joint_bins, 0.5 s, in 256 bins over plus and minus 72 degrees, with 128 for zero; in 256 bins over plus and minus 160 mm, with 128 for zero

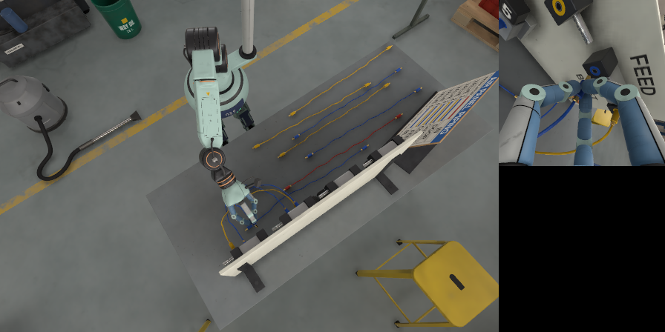R joints 29 22 91 -106 -28 153, 643 -242 1097, 80 2 -60, 32 -86 39, 8, tips 0 -10 144, 9 3 144, -10 12 146. Torso joints 243. Base. Camera 844 -285 2083, -35 13 -93, 54 84 -8

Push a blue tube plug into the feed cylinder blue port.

124 128 124 109 136 153 0 128 126 129 129 130 129 127 127 129 128 128 128 128
